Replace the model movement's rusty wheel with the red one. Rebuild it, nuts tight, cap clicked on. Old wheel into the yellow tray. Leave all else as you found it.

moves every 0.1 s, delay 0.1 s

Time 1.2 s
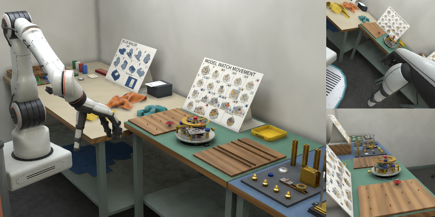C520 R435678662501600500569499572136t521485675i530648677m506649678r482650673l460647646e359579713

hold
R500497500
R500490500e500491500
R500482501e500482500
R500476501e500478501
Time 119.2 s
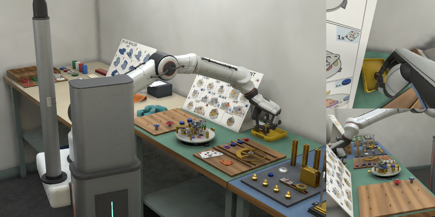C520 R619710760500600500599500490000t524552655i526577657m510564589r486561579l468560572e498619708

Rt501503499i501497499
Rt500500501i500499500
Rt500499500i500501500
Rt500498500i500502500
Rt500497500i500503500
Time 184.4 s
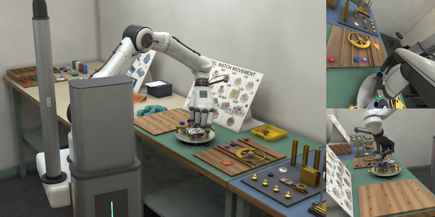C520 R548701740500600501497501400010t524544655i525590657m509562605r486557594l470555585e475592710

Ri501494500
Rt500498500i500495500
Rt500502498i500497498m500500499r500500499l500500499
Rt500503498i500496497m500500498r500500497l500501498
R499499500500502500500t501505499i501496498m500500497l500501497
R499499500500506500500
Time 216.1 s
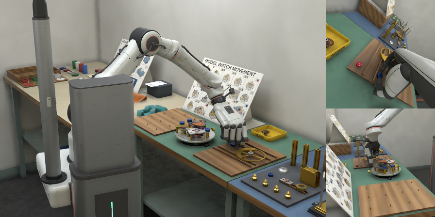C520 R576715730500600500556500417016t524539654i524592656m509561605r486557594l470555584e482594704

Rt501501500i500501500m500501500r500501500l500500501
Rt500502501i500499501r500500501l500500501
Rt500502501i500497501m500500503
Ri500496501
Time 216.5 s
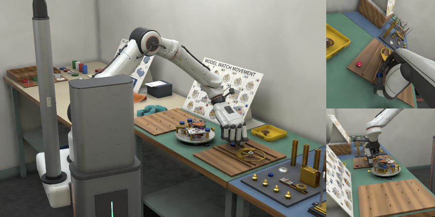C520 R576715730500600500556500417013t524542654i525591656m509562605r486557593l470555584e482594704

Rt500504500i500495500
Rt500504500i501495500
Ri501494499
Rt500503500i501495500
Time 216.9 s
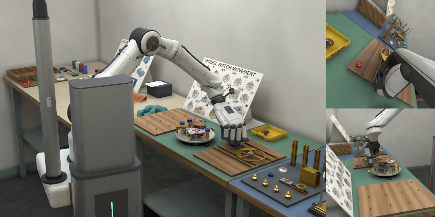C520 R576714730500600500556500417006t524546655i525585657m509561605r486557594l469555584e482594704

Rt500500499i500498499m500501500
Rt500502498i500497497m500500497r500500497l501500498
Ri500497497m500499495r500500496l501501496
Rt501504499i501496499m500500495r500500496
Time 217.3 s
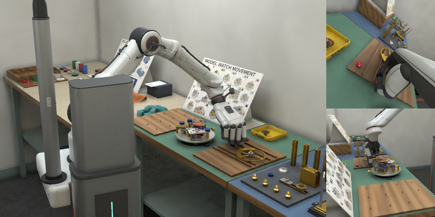C520 R576714730500600500556500417005t524546654i525584656m509561603r486557591l470556582e482594704

R499499500m500500495r500500496l500501496
R499498500m500500496r500501496l500501497
R499497500t500505498i500495498m500500496r500501496l500501497
R499494500m500501496r500501496l500501497
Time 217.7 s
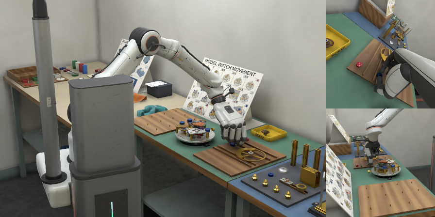C520 R576714730500600500556500417005t525546655i526584657m509561597r486558586l470557578e481594704

R499488499t500506498m500501496r500501496l500501497
R499481500t501504499i501496499m500501497l500501497
R496470502500502500500i501497499r499501499l501500499
R490462505500505500500m500500501l501500501
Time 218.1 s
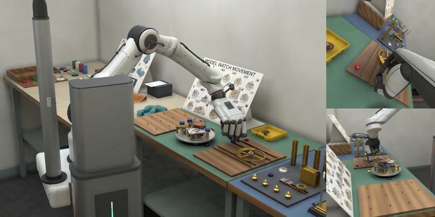C520 R575706730500600500555500416005t525547655i526584657m509563593r486559583l469558575e479591703

R477463512500511500500t500504498i500496498l501499501
R464468520499518500500
R455475525499523501500t500505498i501495498m500501498r500501499l500500499
R452481526500525501500i501494497m500501497r500501498l500501498
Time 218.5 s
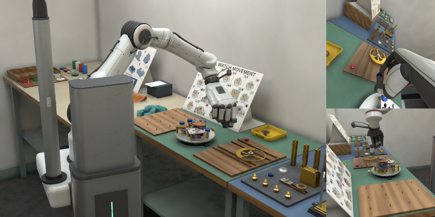C520 R562692738501600500533500406005t525547655i525584657m509563594r486559583l469558575e473587705

R451485526500525501500t500506498m500501497r500501497
R452485526499524502500t500507497i501493496m500501497r500501497l500501498
R456487524500522502500i501493497
R462492520500520502500
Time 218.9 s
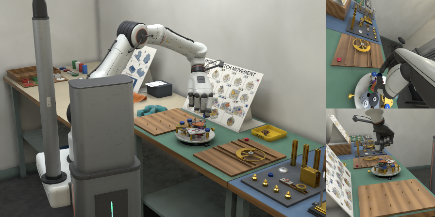C520 R542685749502600500498500400006t524547655i525583657m509564590r486560580l469559573e469589711

R476503512500512502500t501507497r500501499
R489512505500505502500
R496510500
Rt500505498i501495497
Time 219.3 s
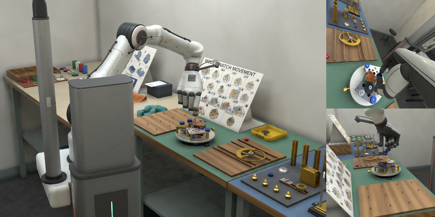C520 R535688753500600499486499401006t525547655i525583658m509564589r486561580l469559573e469591713

hold
Rt500504498i501496498m500499501r499500500
Rt500503498m500499503r500499502l501499502
R498501500m500499504r500499503l501499503
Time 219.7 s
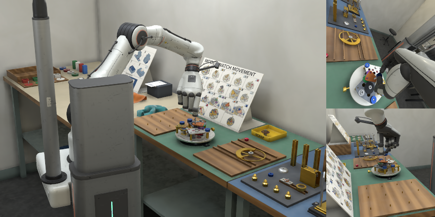C520 R535688753500600500487500401006t524547655i525583657m509563590r486561580l469559573e469591713

R498502500i500497498r500499503
R498502499
R499502499
R499502499m500500502r500499501l501499501
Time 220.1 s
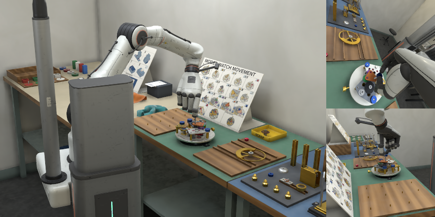C520 R535689753500600500487500401006t524546654i525584657m509563593r486560583l469558575e469591713

R499502500
R499502500
R499502499
R499502499
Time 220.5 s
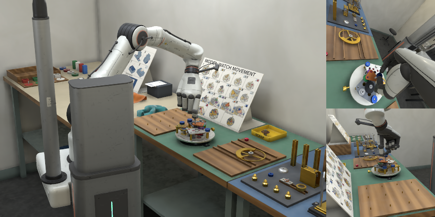C520 R535690753499600500487500401005t524547654i525584657m509563595r486559584l469557576e470591714

hold
R499500499
R499500499
hold
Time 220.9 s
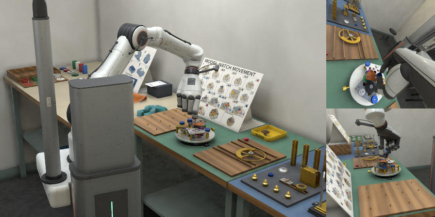C520 R535691753500600500487500401005t524547654i525584657m509563595r486559584l469557576e470591714

hold
R499497500
R499494500
R500493499
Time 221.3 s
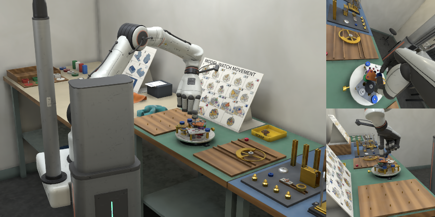C520 R535690753500600500486500401005t524547654i525584657m509563595r486559584l469557576e470591714

R500494499
hold
hold
hold
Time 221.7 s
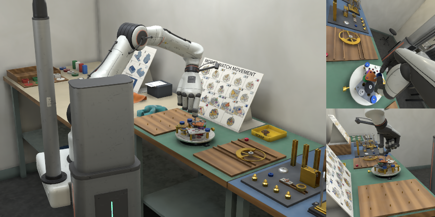C520 R535688753500600500487500401005t524547654i525584657m509563595r486559584l469557576e469591713

R499498499500500502500
R499497499500500505500
R500497500500501506500
R501498500500501505500
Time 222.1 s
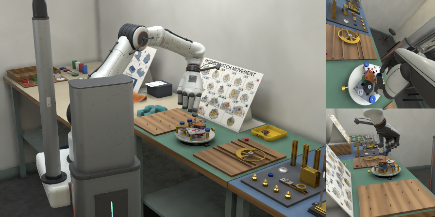C520 R535688753494600500486499401005t524547654i525584657m509563595r486559584l469557576e471593714

R501498499500500505500
R500499499500500505500
hold
hold
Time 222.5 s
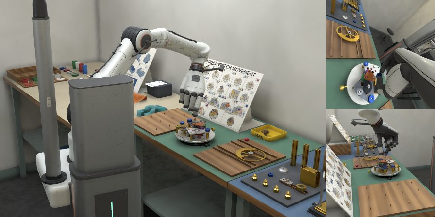C520 R535687753487599500486498401005t524547654i525584657m509563595r486559584l469557576e474595715

hold
R499500499
R500501499
R500502499
R500502499
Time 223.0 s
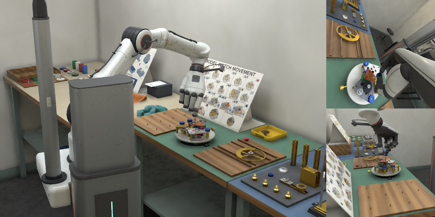C520 R535688753488599500486498401005t524547654i525584657m509563595r486559584l469557576e474595715

R499502499
R499501500
R499501500
R499502499
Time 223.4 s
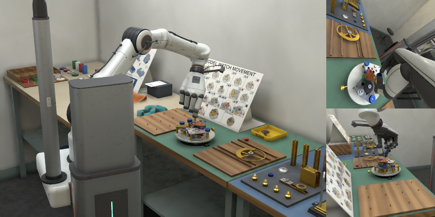C520 R535689753488599500486498401005t524547654i525584657m509563595r486559584l469557576e474595715

R499502499500500499500
R499502500501500498500
R498500500501500498500
hold
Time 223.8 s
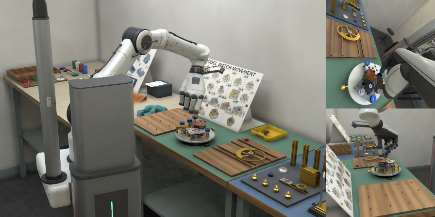C520 R535690753489599500486499401005t524547654i525584657m509563595r486559584l469557576e473595715

hold
hold
R499500499500500499500
R499500499500500498500
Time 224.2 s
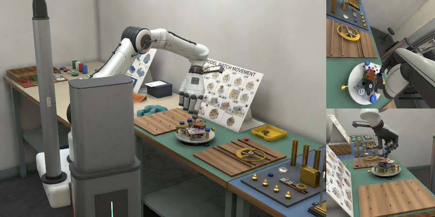C520 R535690753490599500486499401005t524547654i525584657m509563595r486559584l469557576e473594715

R499500499500499498500
R499500500500499498500
R499501500500500498500
R499501499500500498500
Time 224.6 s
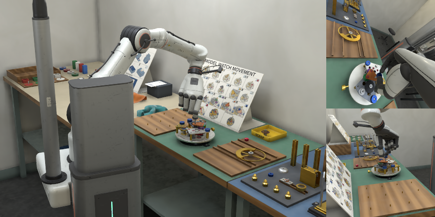C520 R535691753493600500487499401005t524547654i525584657m509563595r486559584l469557576e472593714

R499500499500500498500
R499500499500500498500
R499501499500500498500
R499501499500500498500
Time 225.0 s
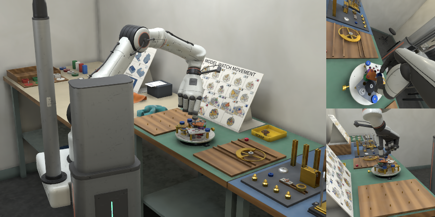C520 R535692753496600500486499401005t524547654i525584657m509563595r486559584l469557576e471593714

R499500500500500498500
R499500500500500498500
hold
R499501499500500498500
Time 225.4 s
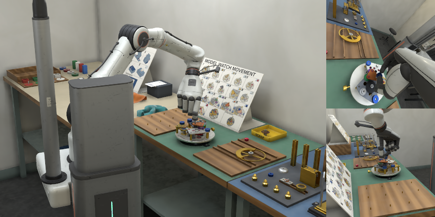C520 R535692753498600500486500401005t524547654i525584657m509563595r486559584l469557576e470592714

R499506499
R498510500
R499507500
hold
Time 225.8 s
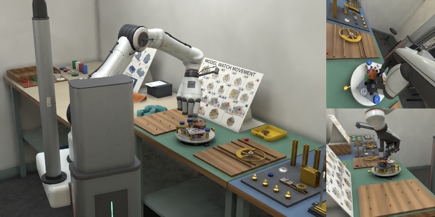C520 R535695753500600500486500401005t524547654i525584657m509563595r486559584l469557576e471593715

hold
Rt501502500
Rt500501500i500499500
Rt500499500i500501500
Rt500498500i500502500
Rt500497500i500502500
Rt500496500i499505500m500500503r500499503l500499502
Rt500498500m500498505r500498504
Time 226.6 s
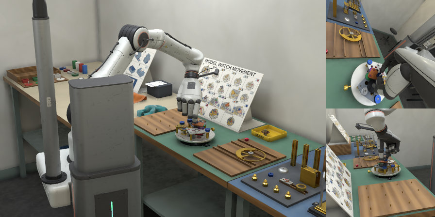C520 R535695753500600500486500401009t524544654i525587657m509563596r486558585l469557577e471593715

Rm500498506r500497505l500499502
Rm500498505r500498504l501500502
Rm500500503r500500503l501500502
Rm500501503r500500503l501500502
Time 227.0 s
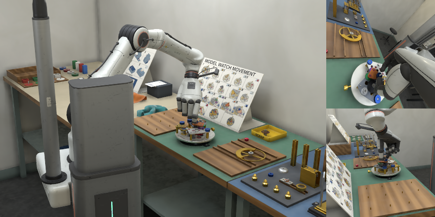C520 R535695753500600500486500401011t524543654i525590657m509561602r486556590l469556580e471593715

R499501500l500500502
R499503502m500501503r500501502l500500502
R500503501r500501502l500500503
R501502500
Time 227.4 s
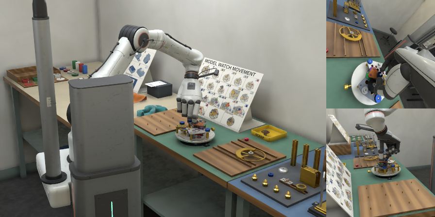C520 R535697753500600500486500401011t524543654i524590657m509562605r486557593l469556582e471593715

R508500499l501500502
R515499499
R513499506
R504500512
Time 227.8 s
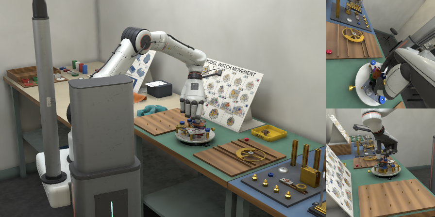C520 R540697754499600500486500401011t524543654i524590657m509562606r486557594l470556584e474597717

R492500510
R482500504
R474499504i500499499
R468499503501501501500
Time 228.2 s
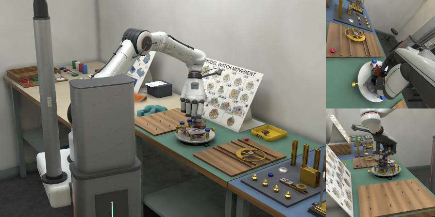C520 R539697756501600500488500401012t524543654i527591657m509562606r486557594l470556584e472596717

R467500490
R483499478i499492498
R505499478
R517500489i500499500
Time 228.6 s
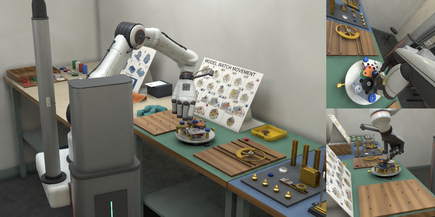C520 R531697750501600501487501401012t522543654i525590656m509562606r486557594l470556584e468589713

R522500495i500501500
R523501497t507503500i500501500
R516502510t507506499
R507501524t505507499
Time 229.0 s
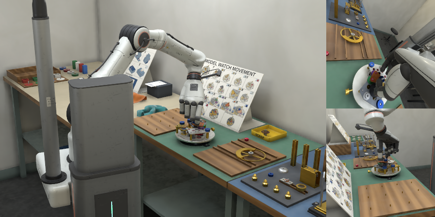C520 R540697752500600500487500401012t525542655i525590656m509562606r486557594l470556584e473595715

R493499522t501501500
R482499509t499499500
R474499504t498499500
R468500502
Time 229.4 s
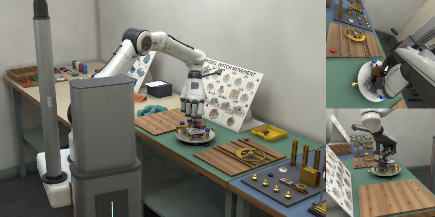C520 R539697756501600500488500401013t525543654i527594657m509562606r486557594l470556584e472596717

R468500490t499500500i498496499
R488499476i500491498
R506500477i500498499
R516499489
